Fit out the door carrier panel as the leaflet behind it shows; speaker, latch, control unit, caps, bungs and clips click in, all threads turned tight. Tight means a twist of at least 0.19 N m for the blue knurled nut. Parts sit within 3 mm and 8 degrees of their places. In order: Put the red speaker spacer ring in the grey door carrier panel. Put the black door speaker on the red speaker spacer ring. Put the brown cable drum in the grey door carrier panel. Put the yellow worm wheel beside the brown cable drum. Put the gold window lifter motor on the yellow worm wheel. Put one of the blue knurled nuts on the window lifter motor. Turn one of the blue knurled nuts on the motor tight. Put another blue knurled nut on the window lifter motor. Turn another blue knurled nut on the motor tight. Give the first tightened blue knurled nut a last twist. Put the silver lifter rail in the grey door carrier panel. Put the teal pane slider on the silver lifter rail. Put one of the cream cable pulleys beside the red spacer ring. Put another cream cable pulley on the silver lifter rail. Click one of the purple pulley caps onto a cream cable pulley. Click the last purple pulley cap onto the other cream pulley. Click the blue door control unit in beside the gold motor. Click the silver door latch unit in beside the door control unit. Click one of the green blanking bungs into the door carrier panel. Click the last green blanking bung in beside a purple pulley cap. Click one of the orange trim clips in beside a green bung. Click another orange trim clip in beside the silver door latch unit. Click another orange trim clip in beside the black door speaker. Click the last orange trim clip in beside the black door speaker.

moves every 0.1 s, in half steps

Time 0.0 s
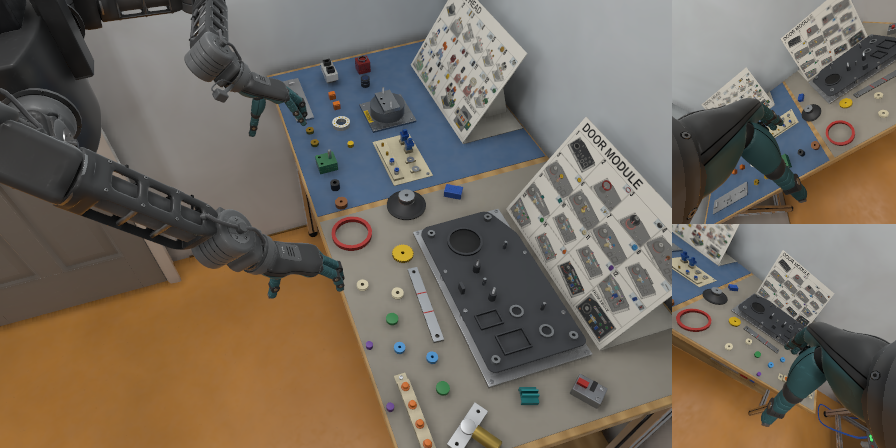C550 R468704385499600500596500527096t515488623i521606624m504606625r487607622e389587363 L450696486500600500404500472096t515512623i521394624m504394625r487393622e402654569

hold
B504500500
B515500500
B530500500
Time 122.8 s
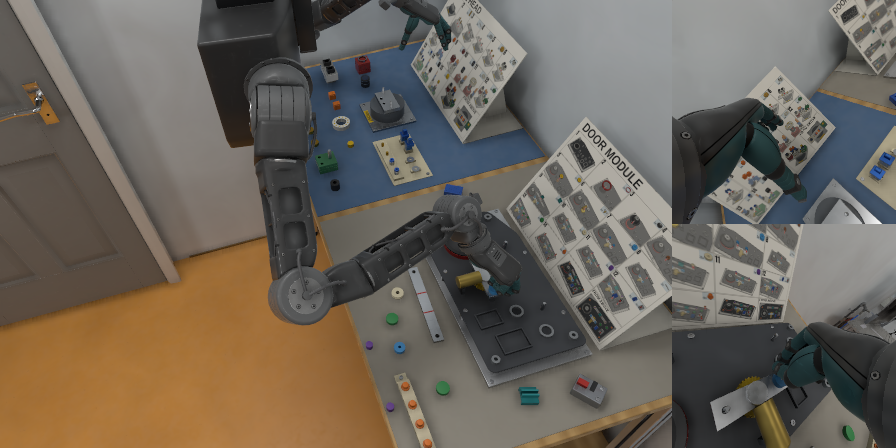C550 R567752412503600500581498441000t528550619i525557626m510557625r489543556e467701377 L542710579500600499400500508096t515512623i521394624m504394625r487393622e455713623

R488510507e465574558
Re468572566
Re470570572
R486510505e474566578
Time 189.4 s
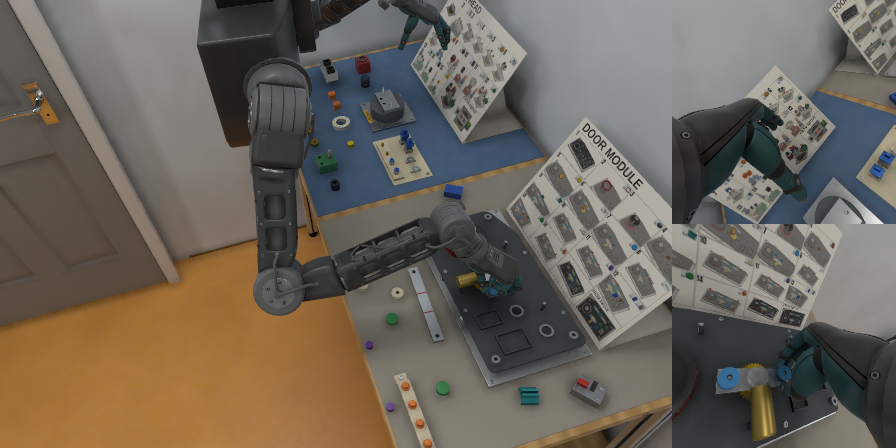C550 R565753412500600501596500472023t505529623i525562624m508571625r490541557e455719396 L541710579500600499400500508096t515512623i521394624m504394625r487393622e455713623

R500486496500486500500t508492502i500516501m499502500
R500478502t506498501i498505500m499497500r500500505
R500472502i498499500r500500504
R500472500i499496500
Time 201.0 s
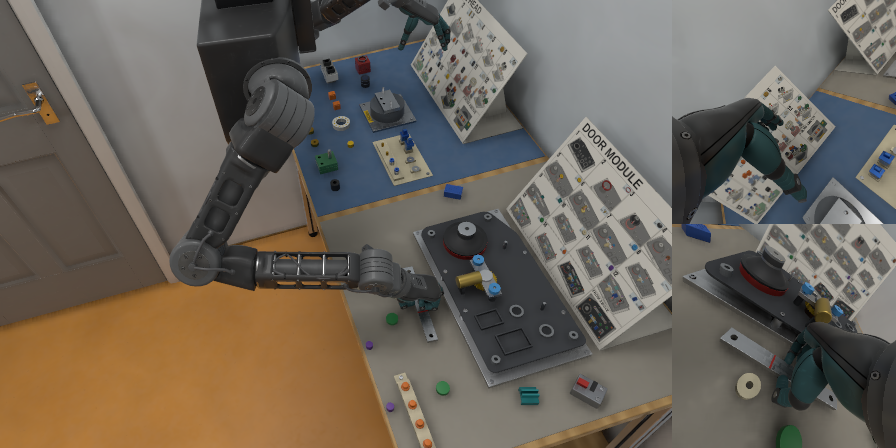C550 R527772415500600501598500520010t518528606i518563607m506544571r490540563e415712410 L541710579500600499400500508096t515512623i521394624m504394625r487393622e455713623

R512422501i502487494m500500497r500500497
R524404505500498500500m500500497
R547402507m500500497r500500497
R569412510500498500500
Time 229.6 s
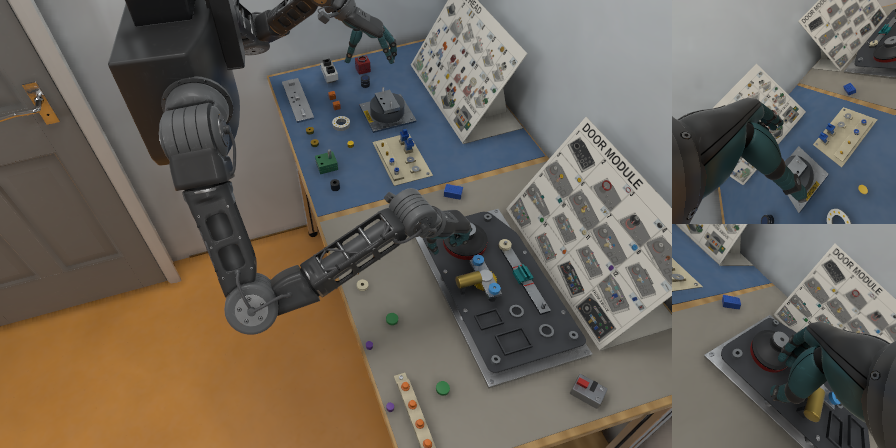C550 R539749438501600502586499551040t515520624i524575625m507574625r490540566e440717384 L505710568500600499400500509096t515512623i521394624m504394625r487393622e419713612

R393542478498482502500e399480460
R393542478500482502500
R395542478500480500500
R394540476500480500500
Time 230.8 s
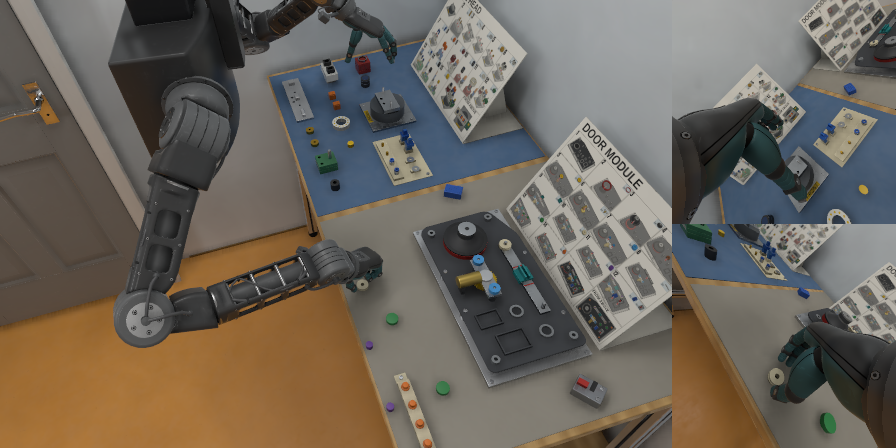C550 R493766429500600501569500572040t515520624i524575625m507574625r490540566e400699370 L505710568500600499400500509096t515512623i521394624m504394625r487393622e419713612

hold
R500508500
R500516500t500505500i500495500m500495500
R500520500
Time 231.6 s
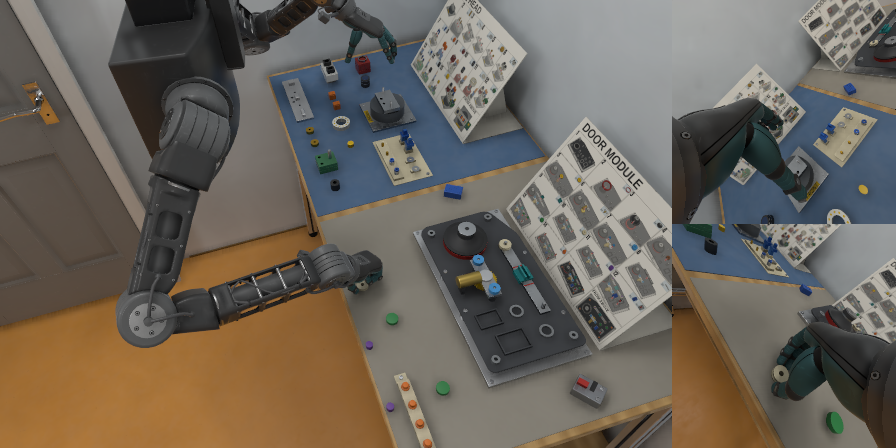C550 R493770429500600501569500572027t515525625i524567625m507567625r490540566e400701371 L505710568500600499400500509096t515512623i521394624m504394625r487393622e419713612

Rt500505500i500495500m500495500
Rt500506500i500495500m500495500
Ri500495500m500495500
R500500500t499502499m500500499
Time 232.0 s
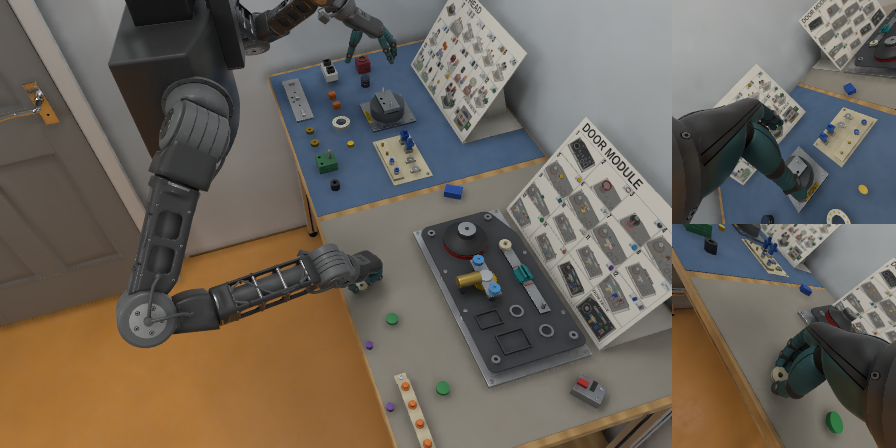C550 R493769429500600500569500572022t516525625i524562626m507563626r490540566e400701371 L505710568500600499400500509096t515512623i521394624m504394625r487393622e419713612

R500484500t500508498i499499499m499498498
R504460500t500512497i499497499m499496498r500500498
R518432495500504500500r500500497
R536416492500506500500t501510498i499496499
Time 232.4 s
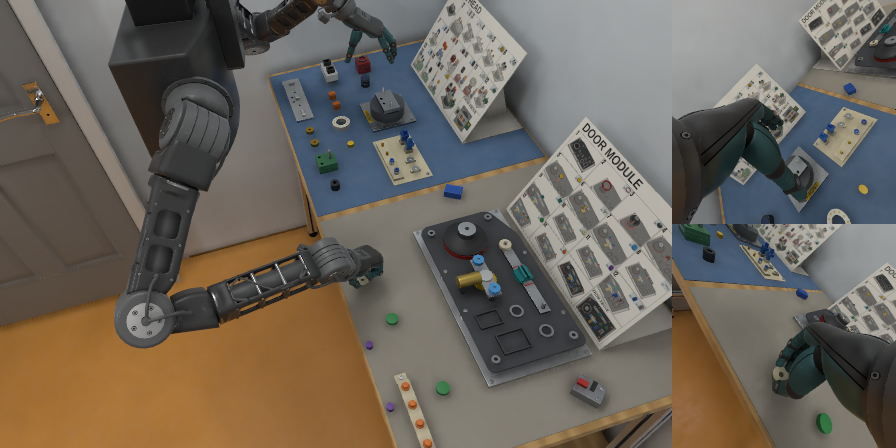C550 R494762428500600500570500571021t515528625i524563626m506563626r490541564e401699369 L505710568500600499400500509096t515512623i521394624m504394625r487393622e419713612

R557418487500510500500t501509498m500494498r500500497
R575430482500516500500r500500497
R591450477500520500500
R599466476500520500500r500500497
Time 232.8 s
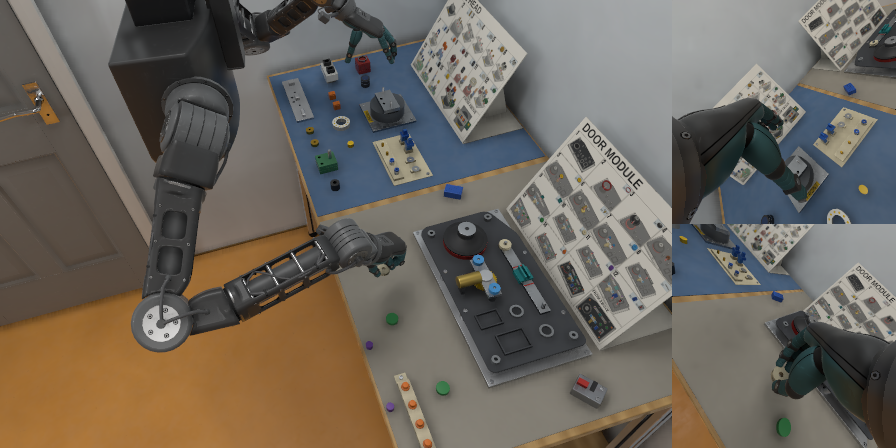C550 R509748425500600500577500564021t515527625i524563626m506563626r490541561e412700367 L505710568500600499400500509096t515512623i521394624m504394625r487393622e419713612

R603480474500520500500
R605488474500522500500e583520511
R605492474500522500500i499495499r500501498e579524521
R605494474500522500500t500511497i499495498
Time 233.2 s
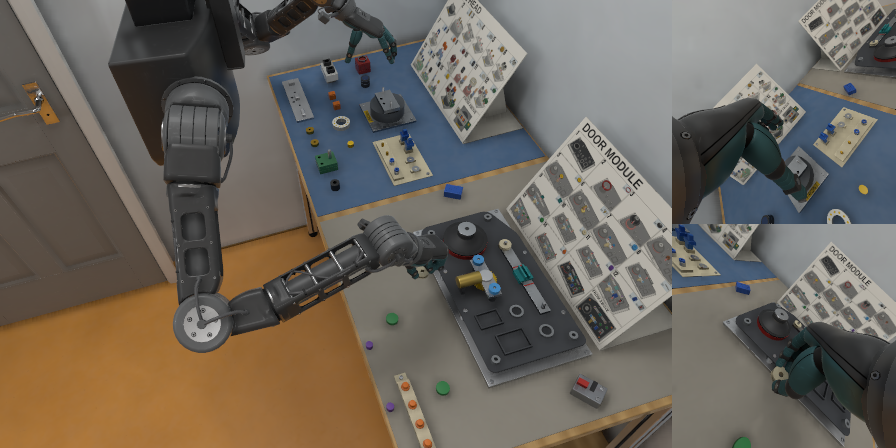C550 R530745420499600501585501552020t515527625i523563626m506563626r490541558e429703368 L505710568500600499400500509096t515512623i521394624m504394625r487393622e419713612

R607496474500522498500t500512497i499494498m500493497
R607496474500522498500r500501499
R605494474500522498500t500512497i500496499
R605494474500522498500i500497499r500501499
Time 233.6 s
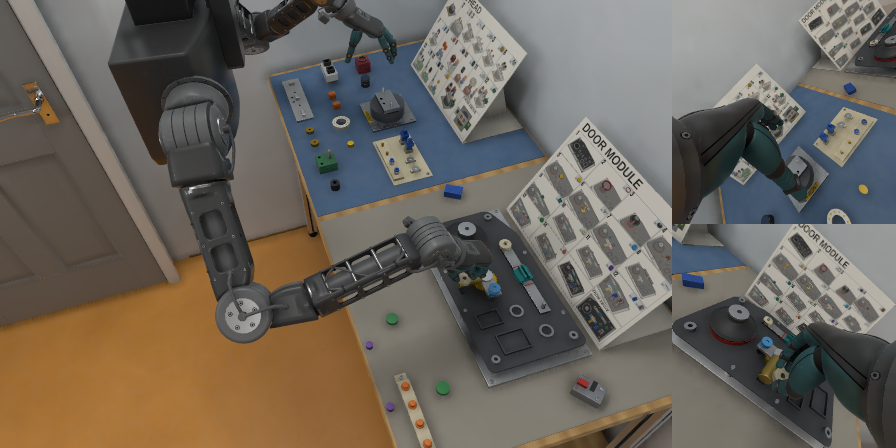C550 R551744414499600501592501538019t516528625i523560625m506563625r490542557e445707375 L505710568500600499400500509096t515512623i521394624m504394625r487393622e418713612

R605496474500522500500
R605498474498520500500
R607502474498520498500
R605510474498522498500
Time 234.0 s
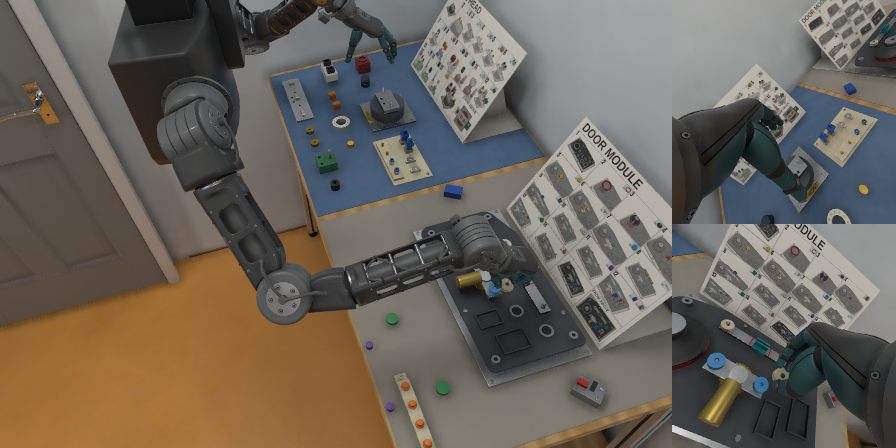C550 R573744409499600501597501525019t516528625i524560625m507563625r490543556e463706384 L505710568500600499400500509096t515512623i521394624m504394625r487393622e418713612

R595522474500520498500
R583534479500518498500
R557542485498512498500
R532542492498506498500
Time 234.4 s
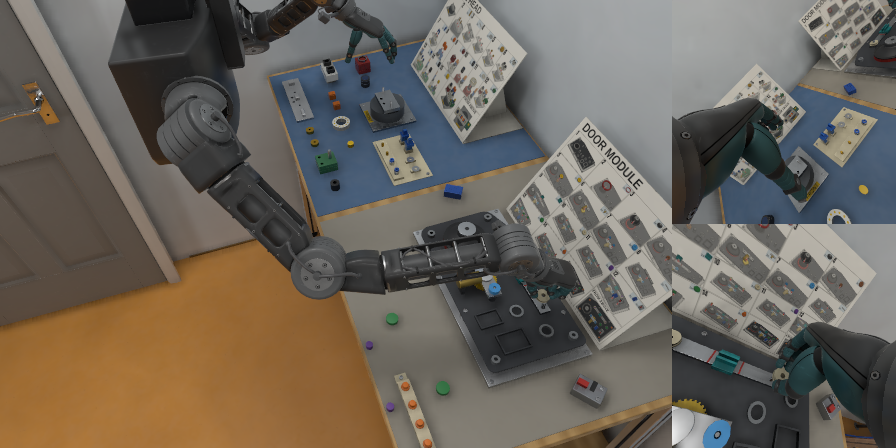C550 R590749405499600501599501513019t516528625i524560625m507563625r490543556e477703395 L505710568500600499400500509096t515512623i521394624m504394625r487393622e418713612

R510530495
hold
hold
R500500500500502500500
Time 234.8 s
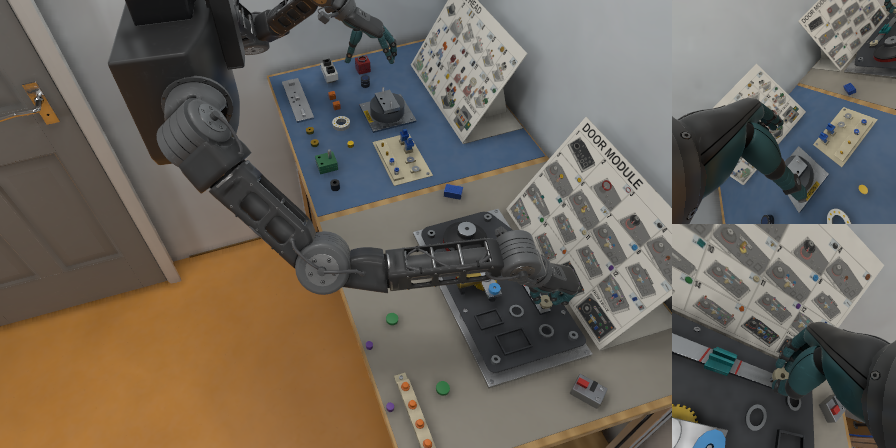C550 R591753404500600500599500512019t516528625i524560625m507563625r490543556e478703397 L505710568500600499400500509096t515512623i521394624m504394625r487393622e418713612

hold
hold
R500504504496500498500
R498508508492498496500
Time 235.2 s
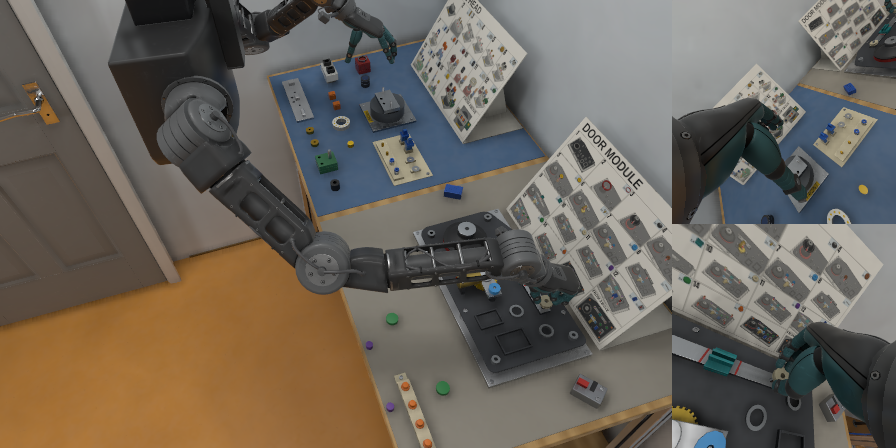C550 R592753404500600500599500511019t516528625i524560625m507563625r490543556e478703397 L505710568500600499400500509096t515512623i521394624m504394625r487393622e418713612

R498510508492498496500
R500508504
R500508500
R500510500
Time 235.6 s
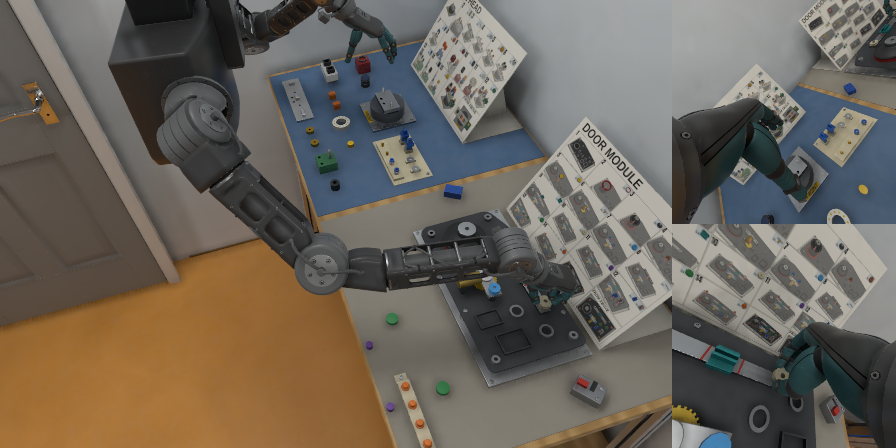C550 R592755405502600496599499512019t516528625i524560625m507563625r490543556e477704397 L505710568500600499400500509096t515512623i521394624m504394625r487393622e418713612

hold
hold
Rt498508498i500499500
hold
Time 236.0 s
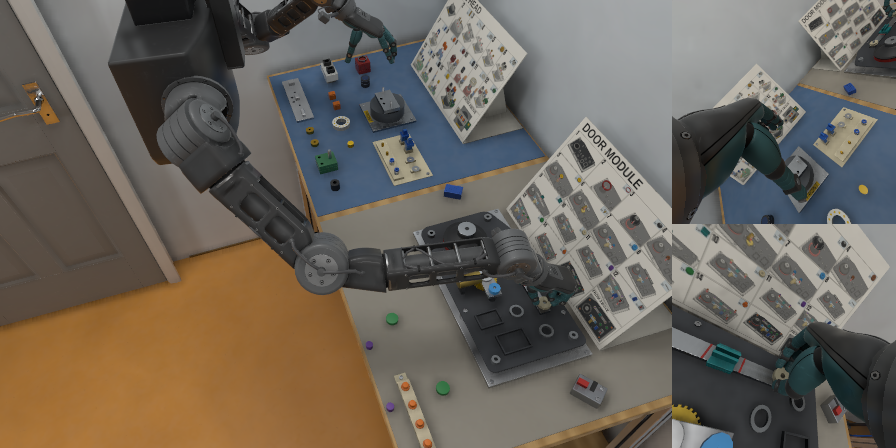C550 R592756405501600496599499512019t515528625i524560625m507563625r490543556e477705397 L505710568500600499400500509096t515512623i521394624m504394625r487393622e418713612

hold
R500506500i500499500
R500514500
R500518500
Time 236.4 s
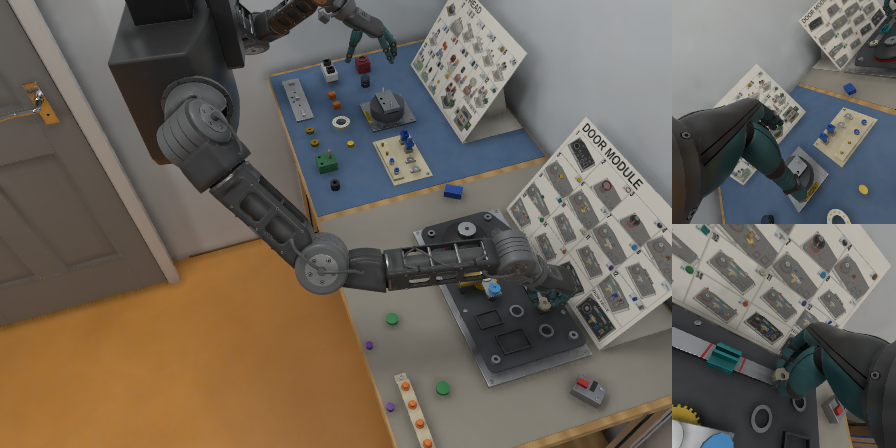C550 R592757405501600496599499512019t515528625i524561625m507563625r490543556e477705398 L505710568500600499400500509096t515512623i521394624m504394625r487393622e418713612

R500516500t500507499m500495498
Rt500502500i500499500m500498500
R500500500t500499500i500501500m500501500
Rt500497500i500504500m500503500
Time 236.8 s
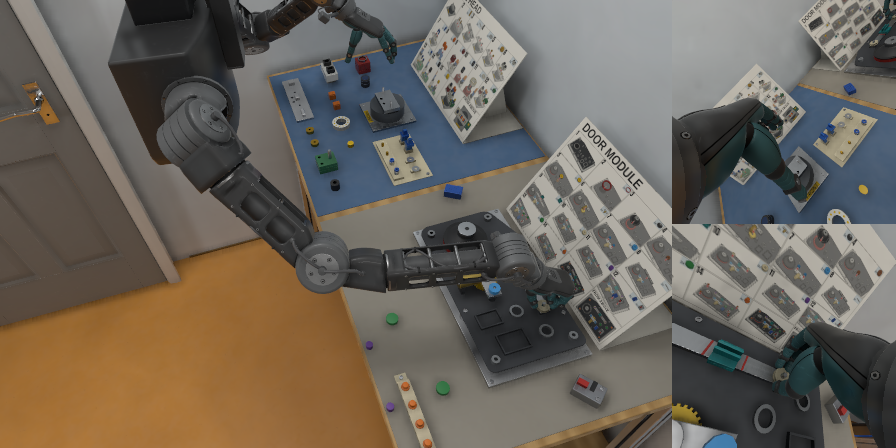C550 R592759405501600496599499512021t515526625i524561625m507564626r490543556e477705398 L505710568500600499400500509096t515512623i521394624m504394625r487393622e418713612

Rt500495500i500506500m500505500
Rt500491499i500511500m500511499r500498504
Rt500495499m500508499r500499505
Rr500499505
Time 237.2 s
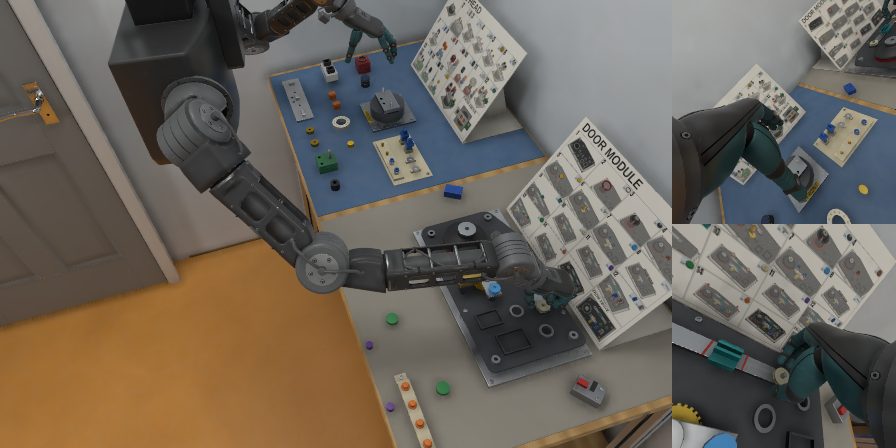C550 R592758405501600496599499512038t515519624i524571625m507573625r490541559e477705398 L505710568500600499400500509096t515512623i521394624m504394625r487393622e418713612

R500496500t500506500i500497500m500495500r500499507
R498478498500502500500t501507500i500497500m500498500r500499505
R496458498t500505500i500497500m500497500r500499504
R488444493500506500500t500502500
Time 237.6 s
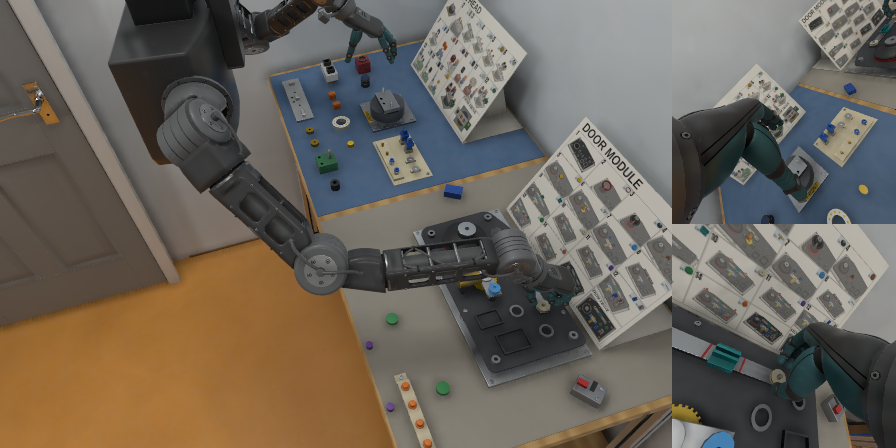C550 R591754405502600496599499511030t515525624i524569625m507571625r490540565e477705397 L505710568500600499400500509096t515512623i521394624m504394625r487393622e418713612

R477444485502510500500t500505499i499497499m499497499r500500499
R458464474502516500500t500501500i499500500m499500500r500501500
R442490465502522500500t501504499i500498500m500498500r500500499
R423508456502530500500t500499501i500502501m500501501r500500501
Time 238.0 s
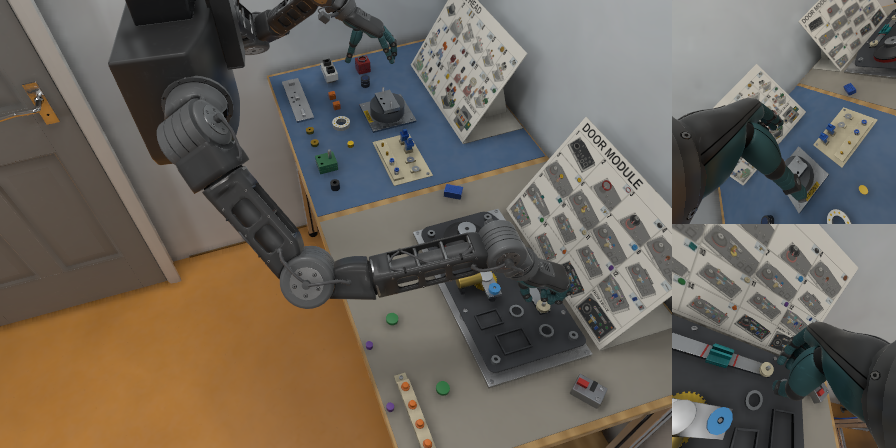C550 R584747401502600497600498500026t515528624i523568625m506570625r490541565e469706390 L505710568500600499400500509096t515512623i521394624m504394625r487393622e418713612

R413512449502536500500t500504500i500499500m500498500r500500499
R409514445502538502500t500499500m500499500r500500501
R409512445502538500500t500498500i500499500
R407514445500538500500
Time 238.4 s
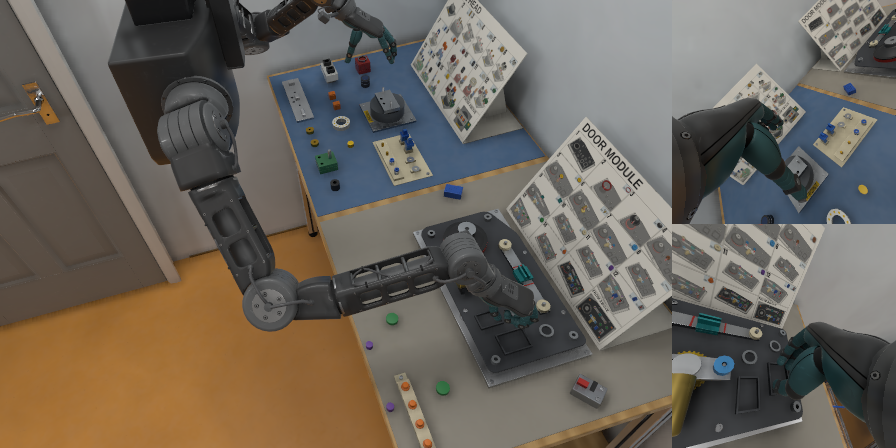C550 R565749390501600498597498474025t515528624i523567625m506568625r490540566e452710381 L505710568500600499400500509096t515512623i521394624m504394625r487393622e418713612

R407514445500538500500i500501500
R407514445502538502500
R407514445502538502500
R407514445502538502500
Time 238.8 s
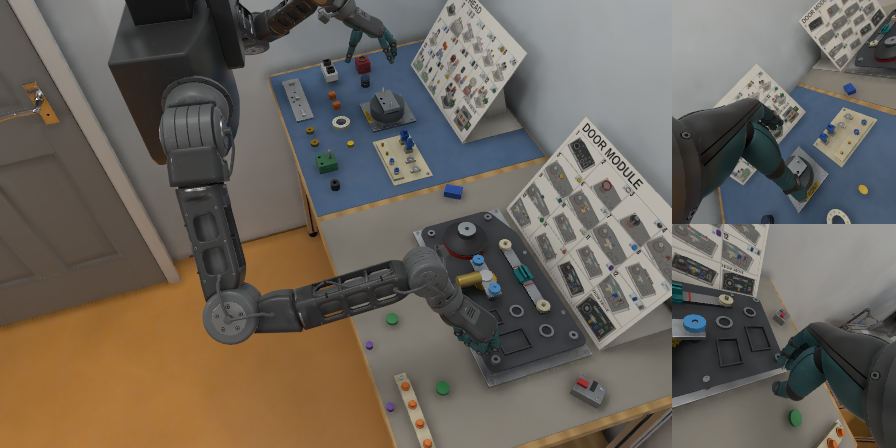C550 R549752380501600499588499452027t515526624i523568625m506568625r490540566e434711376 L505710568500600499400500509096t515512623i521394624m504394625r487393622e418713612

R407514445500538500500
R407514445500540502500
R407514445500540502500
R407514445502538502500e429504512
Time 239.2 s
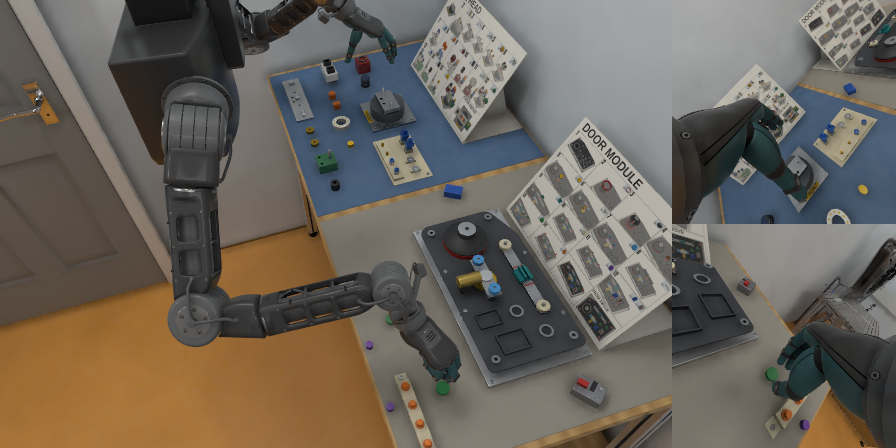C550 R527755368500600500569499428027t515526624i523568625m506568625r490540566e419713377 L505710568500600499400500509096t515512623i521394624m504394625r487393622e418713612

R407518447502538500500e429504514
R413528449500536502500
R423538454500532502500
R448544471500522502500
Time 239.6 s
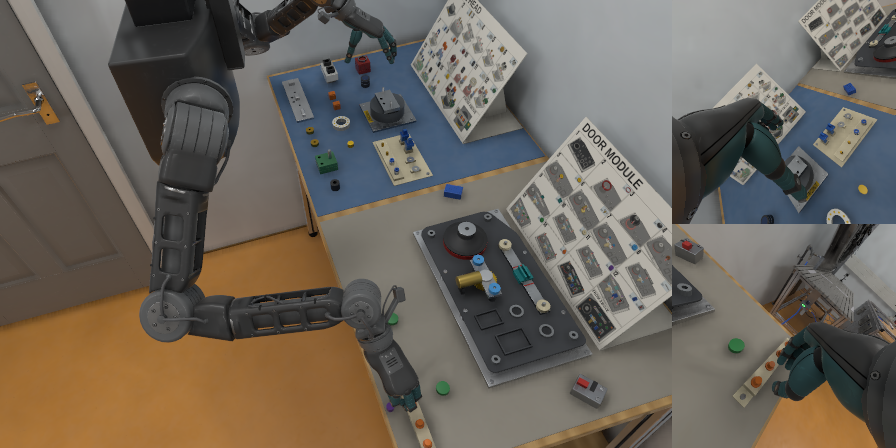C550 R510760357500600501549501413027t515526624i523568625m506568625r490540566e405714381 L505710568500600499400500509096t515512623i521394624m504394625r487393622e419713612

R471544484500512500500
R492528494
R498512498
hold
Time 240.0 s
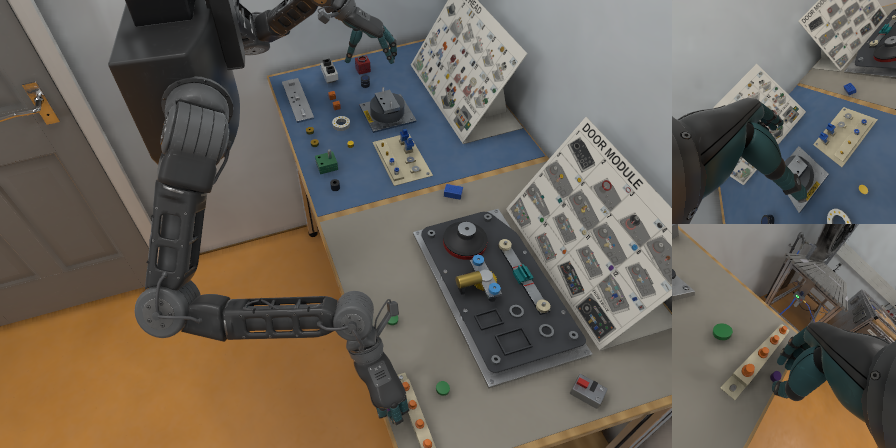C550 R506766355500600501544501410027t515526624i523568625m506568625r490540566e403716384 L505710568500600499400500509096t515512623i521394624m504394625r487393622e419713612

hold
R500508500
R502514500t500504500i500496500m500496500
R500518500
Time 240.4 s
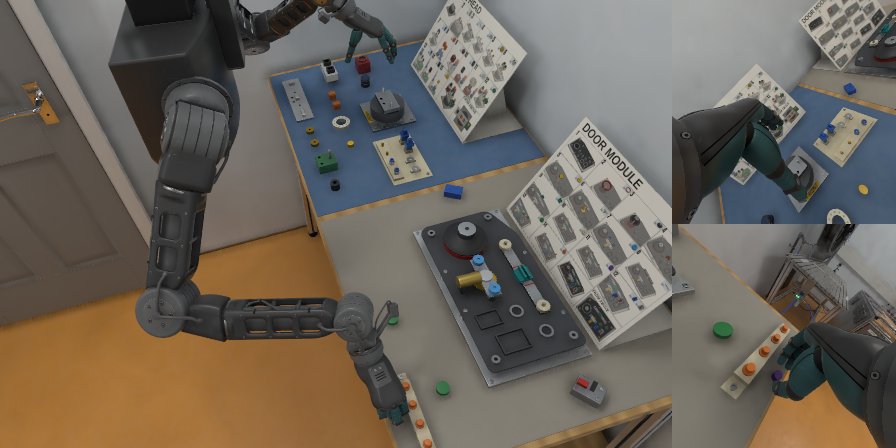C550 R506767355500600501544501410026t515527624i523568625m506567625r490540566e403716384 L505710568500600499400500509096t515512623i521394624m504394625r487393622e419713612

R500518502m500496500
Rt500503500i500496500m500496500
Rt500503500i500496500m500496500
R500500498m500496500
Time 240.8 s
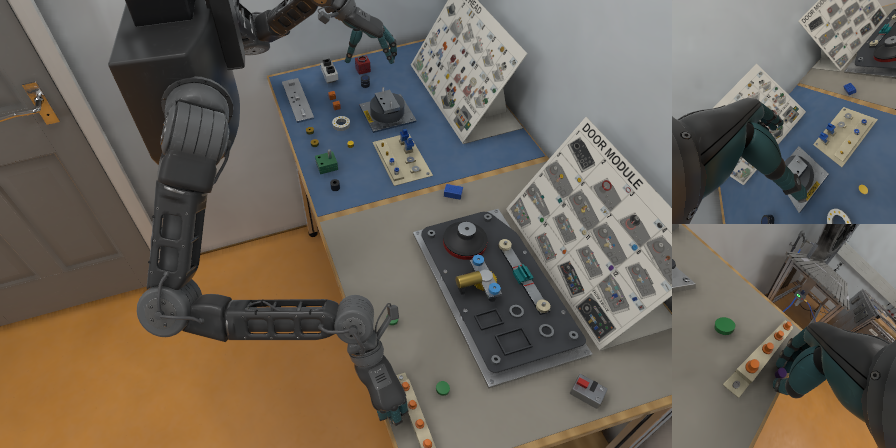C550 R506770355500600501544501410016t515531624i523562625m506562625r490540566e403716385 L505710568500600499400500509096t515512623i521394624m504394625r487393622e419713612

Rt500503500i500496500m500496500
Rt500503500i500496500m500496500
Rt500503500i500496500m500496500
R500498502t500501500i501500500m500500499
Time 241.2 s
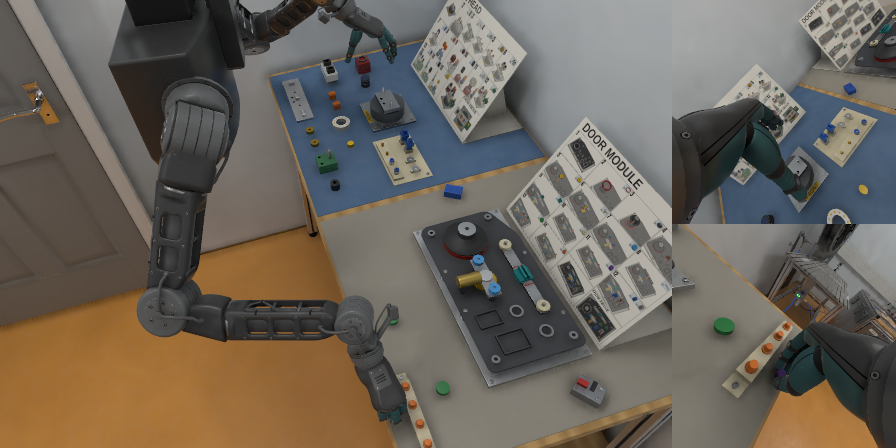C550 R506770355500600501544501410011t515533624i524559626m506558625r490540566e403716385 L505710568500600499400500509096t515512623i521394624m504394625r487393622e419713612

R504482504t500505498i500499499m500499499r500500499
R510462505t501510497i499497498m500497498r500500497e507490486
R527442514500496500500t501511496i499495498m500495498
R545436523500494500500t501509497r500500497
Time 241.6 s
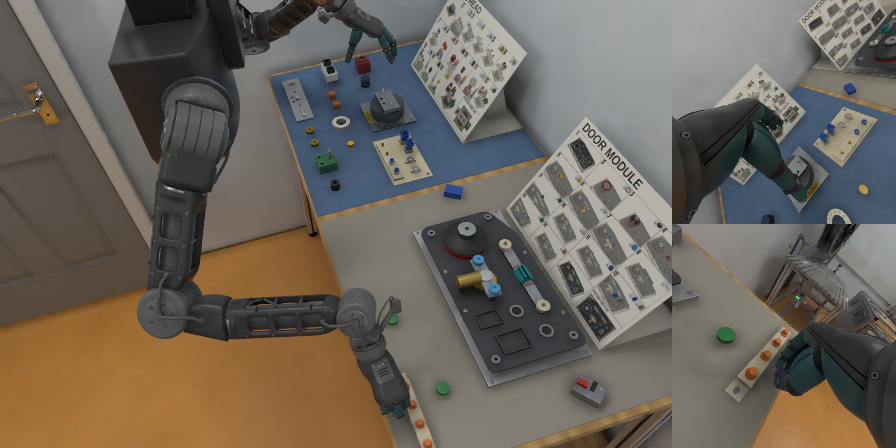C550 R508763356500600500545500411009t516535624i524559625m506558625r490540564e405715383 L505710568500600499400500509096t515512623i521394624m504394625r487393622e419713612

R566446538500492500500r500500497
R581460547500490500500i499494498
R589476551498490500500r500500497
R593486553498490498500
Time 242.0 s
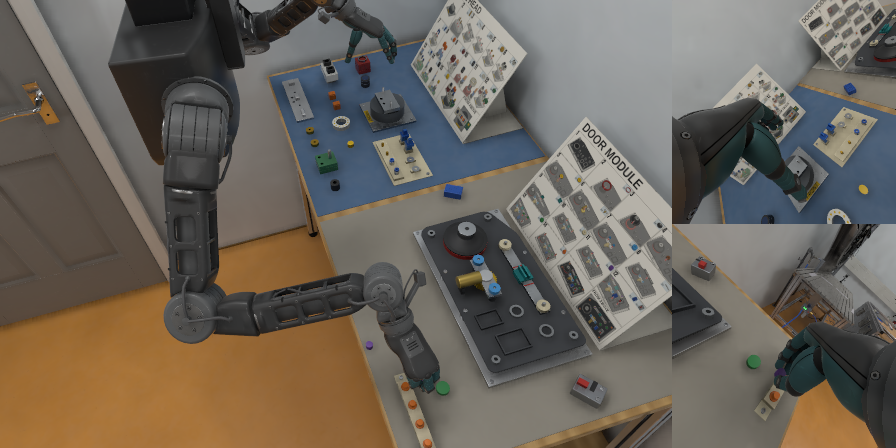C550 R523754365500600500551500414008t516535623i524559625m506558625r490540561e419716381 L505710568500600499400500509096t515512623i521394624m504394625r487393622e419713612

R593494555500490498500r500501497e589504507
R593496555500488498500
R593498553500488498500
R593500555500488498500r500501498
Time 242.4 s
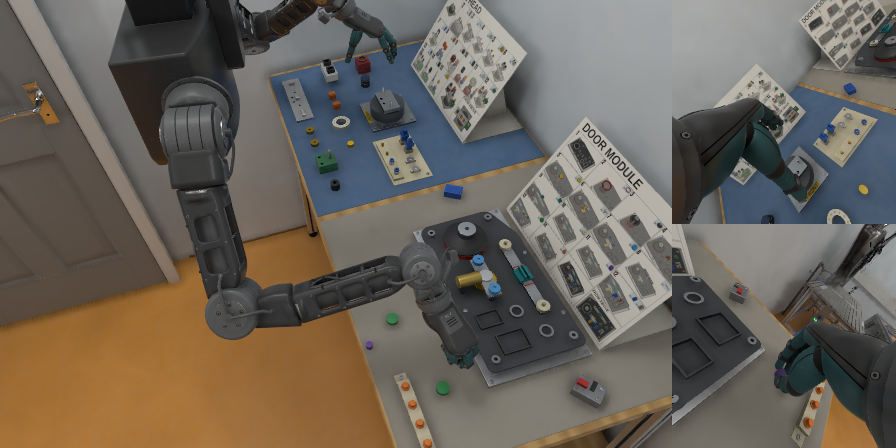C550 R542753376501600499557499418008t516535623i524559625m506558625r490541558e437717384 L505710568500600499400500509096t515512623i521394624m504394625r487393622e419713612

R591500557500488500500
R591498555500488500500
R593498553500490498500
R593498555498490498500
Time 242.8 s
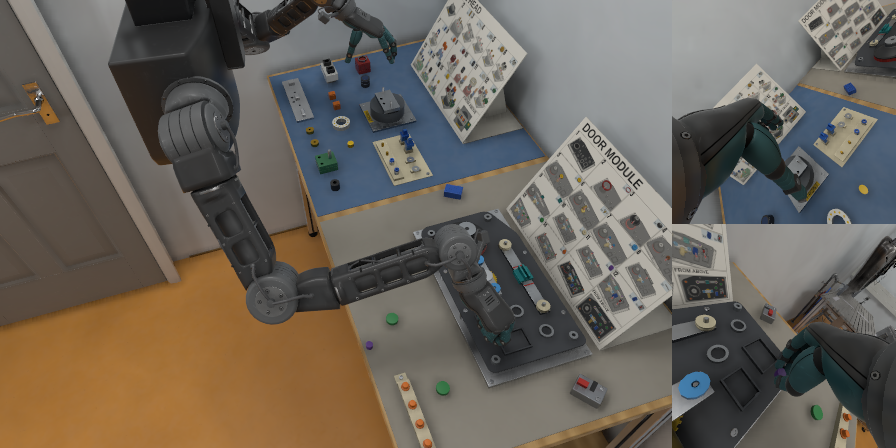C550 R561753387501600499563499423008t516535623i524559625m506558625r490542556e455717392 L505710568500600499400500509096t515512623i521394624m504394625r487393622e419713612

R593500555498488498500
R591498555500488498500
R589500551500490498500
R585498549498490498500
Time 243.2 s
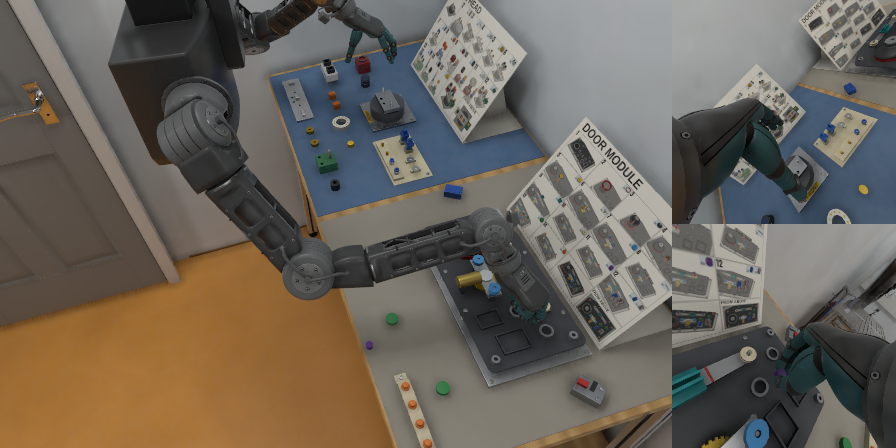C550 R580753398502600498569498428008t516535623i524559625m506558625r490542556e471713403 L505710568500600499400500509096t515512623i521394624m504394625r487393622e419713612

R568500540498492498500
R550498529500494498500
R525500515
hold
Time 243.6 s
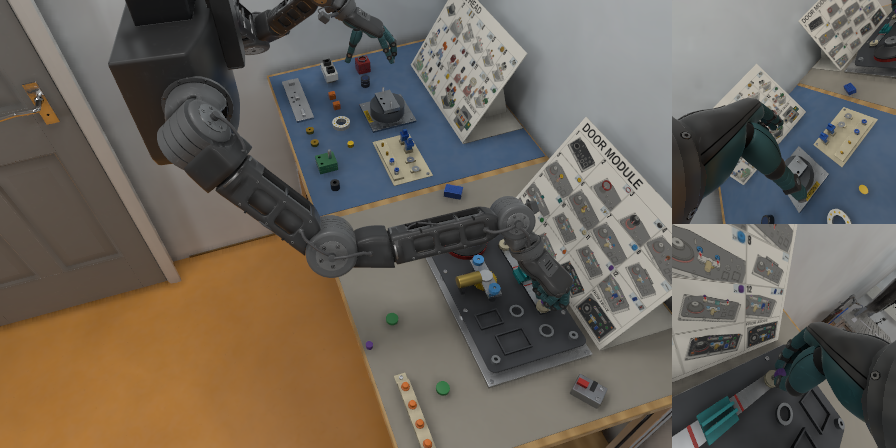C550 R591752404502600498572497431008t516535623i524559625m506558625r490542556e481708410 L505710568500600499400500509096t515512623i521394624m504394625r487393622e419713612

hold
hold
hold
hold
R498504500500500496500
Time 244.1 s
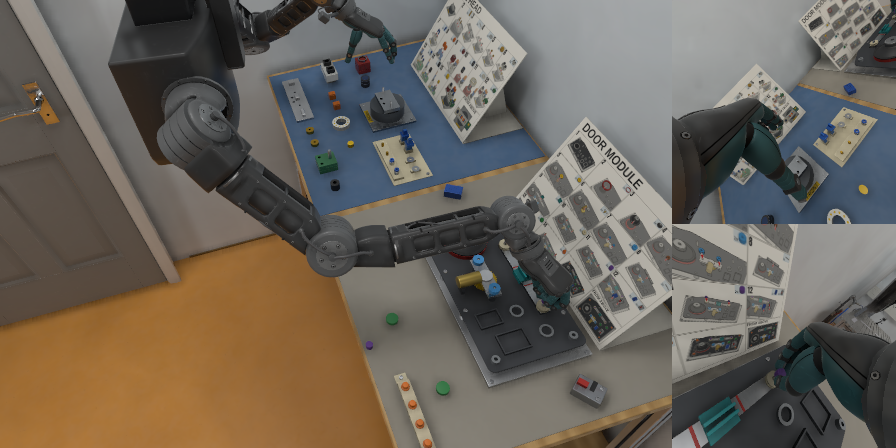C550 R591753405503600498572497431008t516535623i524559625m506558625r490542556e481708410 L505710568500600499400500509096t515512623i521394624m504394625r487393622e419713612

R498508500500500494500
R498510498
R500510500500500498500
R500512500
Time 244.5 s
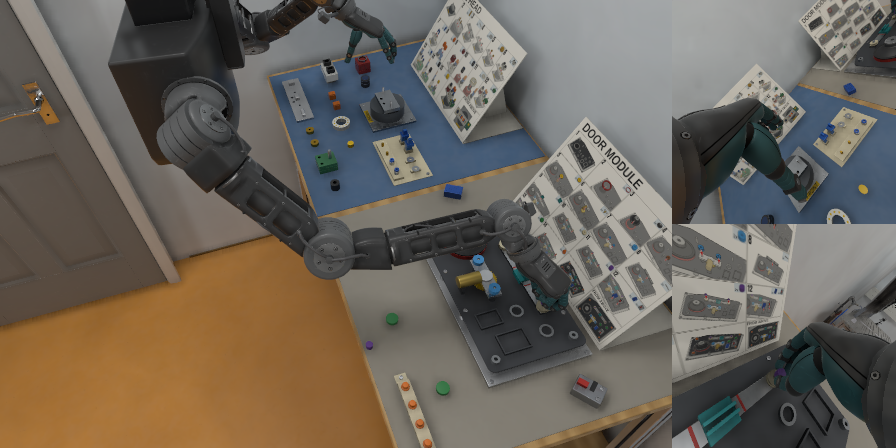C550 R591754404506600498572494431008t516535623i524559625m506558625r490542556e479709410 L505710568500600499400500509096t515512623i521394624m504394625r487393622e419713612

R500514500
hold
R500502500
hold
